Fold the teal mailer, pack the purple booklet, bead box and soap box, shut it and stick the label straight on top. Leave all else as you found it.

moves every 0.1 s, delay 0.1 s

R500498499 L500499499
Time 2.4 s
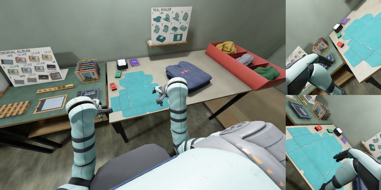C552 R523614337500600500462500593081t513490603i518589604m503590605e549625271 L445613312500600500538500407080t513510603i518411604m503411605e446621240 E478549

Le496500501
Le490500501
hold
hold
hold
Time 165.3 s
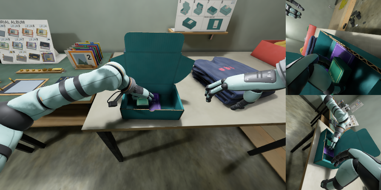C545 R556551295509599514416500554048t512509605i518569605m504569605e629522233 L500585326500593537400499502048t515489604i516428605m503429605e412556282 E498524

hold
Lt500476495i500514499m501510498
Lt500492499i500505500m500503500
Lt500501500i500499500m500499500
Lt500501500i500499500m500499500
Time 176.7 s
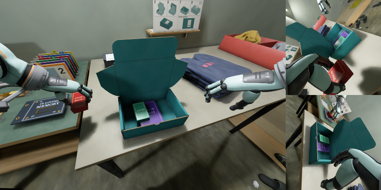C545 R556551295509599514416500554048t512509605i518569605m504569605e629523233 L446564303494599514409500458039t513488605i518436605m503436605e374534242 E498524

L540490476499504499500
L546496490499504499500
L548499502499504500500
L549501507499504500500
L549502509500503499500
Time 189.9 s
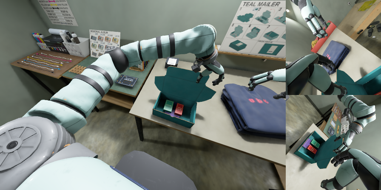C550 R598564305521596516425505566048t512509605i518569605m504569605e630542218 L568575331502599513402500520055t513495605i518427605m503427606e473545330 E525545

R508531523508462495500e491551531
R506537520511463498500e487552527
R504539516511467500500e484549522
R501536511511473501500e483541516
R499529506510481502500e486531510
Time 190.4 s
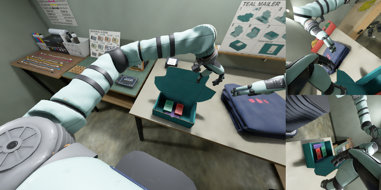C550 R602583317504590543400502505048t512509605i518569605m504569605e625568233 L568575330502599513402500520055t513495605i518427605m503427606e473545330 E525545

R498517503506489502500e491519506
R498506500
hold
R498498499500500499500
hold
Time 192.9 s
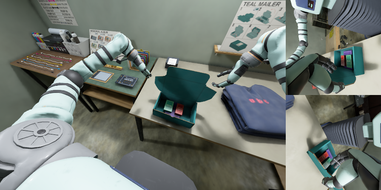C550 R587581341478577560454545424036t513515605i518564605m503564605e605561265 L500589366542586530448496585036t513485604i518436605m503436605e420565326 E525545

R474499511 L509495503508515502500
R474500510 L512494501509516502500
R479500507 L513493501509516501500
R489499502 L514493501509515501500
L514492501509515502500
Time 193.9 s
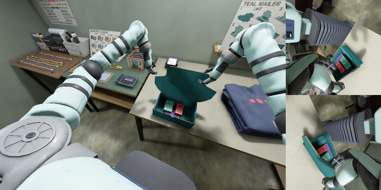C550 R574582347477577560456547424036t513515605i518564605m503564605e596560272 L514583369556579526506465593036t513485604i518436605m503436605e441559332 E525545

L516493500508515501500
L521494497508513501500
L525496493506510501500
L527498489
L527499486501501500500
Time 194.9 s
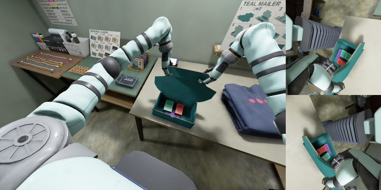C550 R574582347477577560456547424036t513515605i518564605m503564605e596560272 L536582364560577522529454584036t513485604i518436605m503436605e462555332 E525545

Rt500503500i500498500m500498500 Lt500498500i500502500m500502500
Rt500506500i500495500m500495500 Lt500495500i500505500m500505500
hold
Rt500505500i500495500m500495500 Lt500495500i500505500m500505500
Rt500504500i500495500m500495500 Lt500496500i500505500m500505500
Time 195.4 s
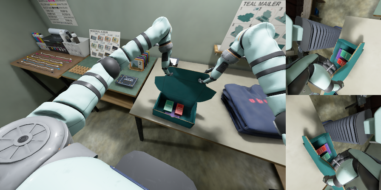C550 R574582347477577560456547424027t513520605i518560605m503559605e596560272 L536582364560577522528454584028t513481604i518441605m503440605e462555332 E525545

Rt500504500i500495500m500495500 Lt500496500i500505500m500505500
Rt500505500i500495500m500495500 Lt500496500i500505500m500505500
Ri500495500m500495500 Lt499496500i500505500m500505500
Rt500505500i500495500m500495500 Lt499496500i500505500m500505500
Rt500505500i500495500m500495500 Lt500496500i500505500m500505500
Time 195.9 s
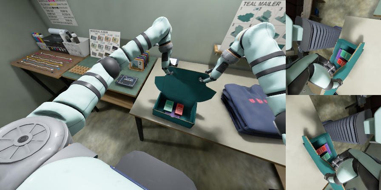C550 R574582347477577560456547424014t513525605i518553605m503552605e596560272 L536582364560577522528454584015t513475605i518448605m503448605e462555332 E525545

Rt500505500i500494500m500495500 Lt500495500i500505500m500505500
Rt500505500i500494500m500495500 Lt500495500i500505500m500505500
Rt499500500i500499500m500495500 Lt500499500i500504500m500505500
Rt500502499i500496499m500499500 Lt500501500i500500499m500505500
Rt501512496i499490496m501497498 Lt501494498i499505498m500501499
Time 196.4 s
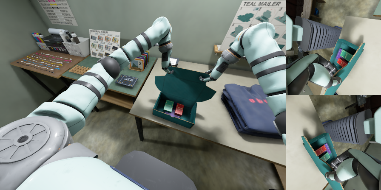C550 R574582347477577560456547423006t513529605i518549606m503546606e596560272 L536582364560577522528454584006t513472605i518453606m503455606e462555332 E525545

Rt503524490i499483493m501494496 Lt502481493i499511495m500503497
Rt504530484i498479489m501490494 Lt503471487i499518492m501507495
Rt503526486i498479489 Lt503472486i499519491m501509495
L499498499t503475487
Rt503524487i497481490m500490495 Li500518491
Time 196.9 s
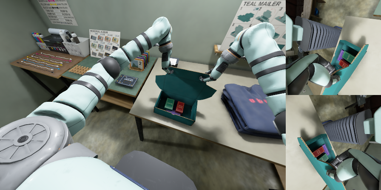C550 R574582347477577560456546423000t514535603i518546605m504546605e596560272 L536582364560577522529454584000t513466603i516456605m504455604e462555332 E525545

Lm500509495
hold
hold
R501501500506500497500 L500502500507500497500
R501505501512500494500e501523493 L500506501513500494500
R500506498515500493500 L498507498515500493500
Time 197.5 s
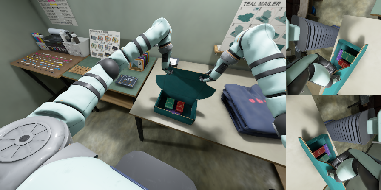C550 R574582347479574564457552426000t513535603i518545605m503545605e597562271 L536582364562574527527447581000t513467603i518456605m505456604e461557332 E525545

R499508496516500493500 L498509497516500493500
R499509497516501493500 L498510497516499493500
R499510498516501493500 L498511498516500492500
R500511498516500492500 L499511499516500492500t504473486i499515492m499507496
R499510499516500492500 L499511499516500493500
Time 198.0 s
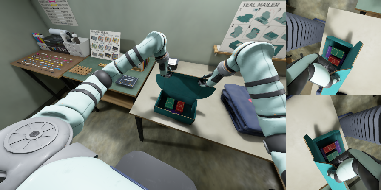C550 R574586347488553584466577446000t512534603i518543604m503545604e599578265 L536586364571553547518422561000t512467603i518458604m505457604e450569331 E525545

R499510498516500493500 L499511498516500493500
R499510498516500493500 L499510497516500493500
R499510498516500492500e488531482 L500510498516500493500
R500510499516500493500 L500511499516500492500
R500511501517500493500t506525487i498484492m501489494 L501511500516500492500t506475487i500515492
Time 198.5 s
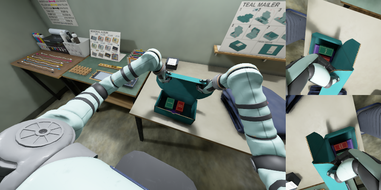C550 R574590347494526596479594473000t512535603i518543604m503545605e596595255 L536591364576526559506406534000t511466603i516458604m503456604e443583326 E525545

R501512502517500493500 L502512501516500493500
R501512503516500493500 L502512502516500493500
R501512504516501492500 L502513504516500492500
R501512504516500492500 L502513504516500492500
R502512504516500493500e492517480 L502513504516500493500
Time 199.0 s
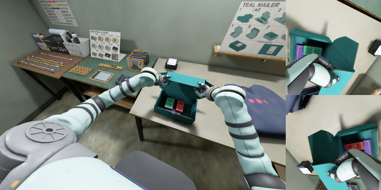C550 R575596349496496600493600503000t511534603i518543605m500546605e592607244 L536596366578496563492400504000t511466603i518458604m503455605e438597317 E525545

R502513505517500493500 L502513504516500493500
R501512504515500493500m504488492e498509484 L502513504515500493500t506475487m501510494
R500508502509500496500e504502491 L501509501509500495500
R499503500502500500500e507497497 L500504499502500499500
R498497498494500504500e508493505 L499497497493500503500
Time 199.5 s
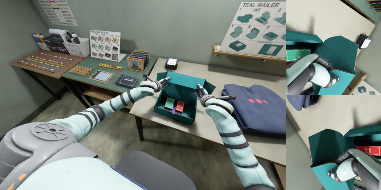C550 R576600351494473596503596527000t511535603i518542604m501546605e591612236 L537600368576473559481404480000t510466603i518458604m501454605e436605309 E525545

R498492496487499507500 L499492495486500506500e504489512
R497489495483499507500 L499489494484500507500
R497487495483500507500t508524488m504486492e505486520 L498487494483500508500t508475488i498513493m504511494
R497487495483500508500e503485521 L498487494483501508500
R497487495483499508500e504482521 L498487494483501508500
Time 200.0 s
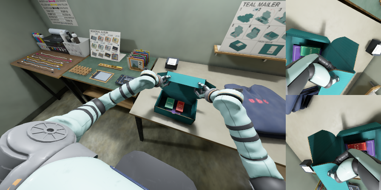C550 R575596348496497600492600502000t511535603i518543605m500546605e595606242 L536596365578498563492400506000t511466603i518458604m503454605e438599314 E525545

R497486495483499508500 L498487494483500508500t507476488i498515492m500513493
R497486495483500508500 L498487495484500508500
R496487494484500508500 L498488494484501508500
R497488494484500508500 L498488493483501508500m503511494
R497488494483500508500 L498488493483500508500
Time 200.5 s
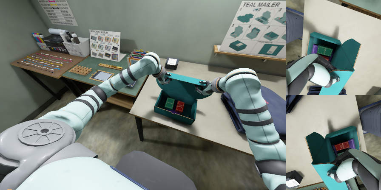C550 R573591345494527596477593472000t512534603i518543605m501545605e598596252 L535591362576527559506407535000t511466603i518458604m501455605e441586324 E525545

R497488495484500507500 L498489494484500507500
R498491496491499504500 L499492496490500504500
R499496498497499502500
hold
hold
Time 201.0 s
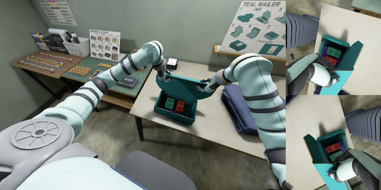C550 R572588343490544589471585455000t512534603i518543605m501545604e601586257 L534588360573544552513415552000t512467603i518458604m501456604e444576328 E525545

R499498499t503513495i499492496m503493496 Lt504487495i499508497m502506497
Rt499500500i500499500m500499500 Lt499500500i500501500m499500500
Rt500499500i500501500m499501500 L500499498t500501500i500499500m500499500
Rt500499500i500501500m499502500 Lt500501500i500498500m499498500
Rt500498499i500502499m499502499 Lt500501500i500497500m500497500
Rt500498500i500502500m500503500 Lt500502500i500497500m499497500
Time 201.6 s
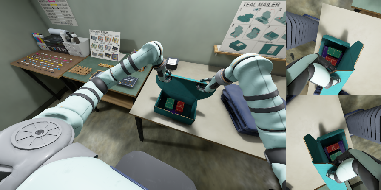C550 R572588343490544589471585455001t512532604i518545605m500547605e601586258 L534588360573544552513415552001t511469604i517456605m501454605e444576328 E525545

Rt501490500i500511500m500510500 Lt501508500i500490500m500491500
Rt501485501i500516500m501513500 Lt501515500i500485501m501487501
Rt501483501i500517500m501515500 Lt501516500i500482500m501486500
R500498498i500512500m502511500 Li500487500m502488500
Rt500494500 L499498499i500493500m502493500
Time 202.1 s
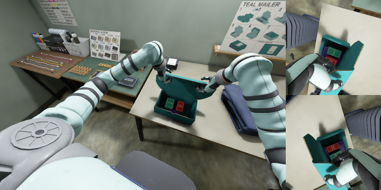C550 R572588343490544589470585455028t513519604i518560605m501560605e601586258 L534588360573544552513415552027t512482604i517442605m501442605e444576328 E525545

Rt500498500m502502500 Lt500502500
hold
Lm501499500
hold
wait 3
R506498495e500503498 L493498501
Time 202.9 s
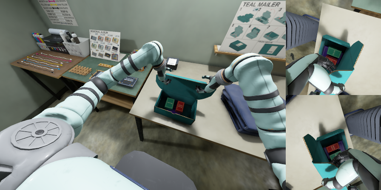C550 R572588343490544589470585455040t513513604i518566605m503566605e601586257 L534588360573544552513415552040t512487604i518435605m504434605e444576328 E525545

R517498489 L482497505
R524497484 L472497509e481502497
R528497482499501501500 L468497510498500500500e478502496
R526498485497502504500 L472498510495498499500
R521501491495504509500 L480501510490496498500
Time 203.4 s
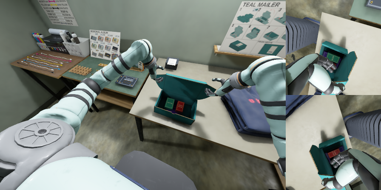C550 R582587337491544589470584455040t513513604i518566605m503566605e607586251 L523587364573544552513416553040t512487604i518435605m504434605e435577327 E525545

R515503497493505513500 L488504509485495498500
R510504500492506514500 L494504508484494497500
R508504501492506514500 L497504506484494497500
R507504501492506514500 L497504505484494497500
R506504501492506514500 L497504505484494497500
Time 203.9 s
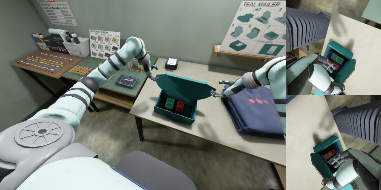C550 R591590336487554583445566449040t513513604i518566605m503566605e610584249 L516590369571554545502435576040t512487604i518435605m504434605e433575327 E525545

R506504501493506514500 L497504505485494497500
R507504501493506515500 L497504506485494496500
R507505502492506515500 L497504506484494496500
R507505502492506514500 L497504506484494497500
R507504501492506514500 L497505506484494497500
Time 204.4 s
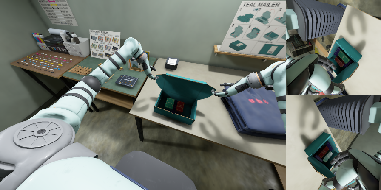C550 R594593337480561577425541448040t513513604i518566605m503566605e610582251 L515593372570561536490459590040t512487604i518435605m504434605e435575328 E525545

R506504501492506514500 L497505505484494497500
R506504501492506514500 L497504505485494497500
R507505501493506514500 L497504506485494497500
R507505501493506514500 L497505506484494497500
R505503500494505510500 L498503504488495497500
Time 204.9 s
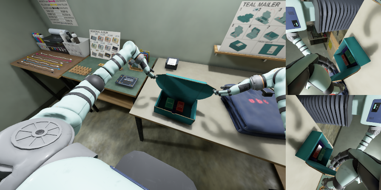C550 R598597338471566569412511453040t513513604i518566605m503566605e609580253 L513597375571566524477489597040t512487604i518435605m504434605e440574329 E525545

R502500499
R500499498500501501500 L499499499499499500500
R499498498
R499498499500500500500
hold
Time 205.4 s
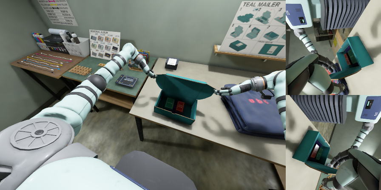C550 R599598338468567567410500457040t513513604i518566605m503566605e609579254 L513598377571567520473501596040t512487604i518435605m504434605e442574329 E525545

hold
hold
hold
L500498497
hold
hold
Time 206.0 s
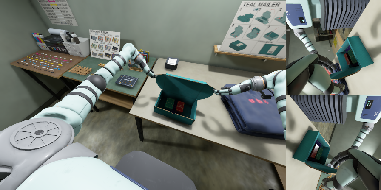C550 R599598338468567567410500457040t513513604i518566605m503566605e608579255 L513598377571567520473501596040t512487604i518435605m504434605e441574329 E525545

hold
R493506504 L509506497
R487513510501500499500 L518513497501500500500
R485516513 L520516497502500500500
R485514512 L518515497
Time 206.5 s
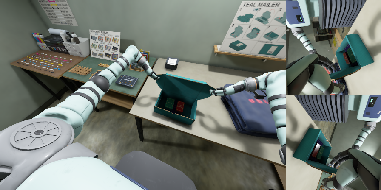C550 R595602342468567567410501457040t513513604i518566605m503566605e606580256 L518602376572567520473500596040t512487604i518435605m504434605e445575329 E525545

R491507506501500500500 L510508497
R497501500
hold
hold
Rt500503500i500498500m500498500 Lt500497500i500503500m500503500
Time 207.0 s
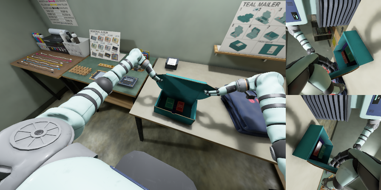C550 R592606344468566568410501457040t513513604i518566605m503566605e603581259 L522606376572567521473499596040t512487604i518435605m504434605e449577328 E525545

Rt500506500i500495500m500496500 L500499499t500495500i500505500m500505500
R499498499
Rt500505500i500496500m500496500 Lt500496500i500505500m500505500
Rt500504500i500496500m500496500 Lt500496500i500505500m500505500
Rt500504500i500496500m500496500 Li500505500m500505500
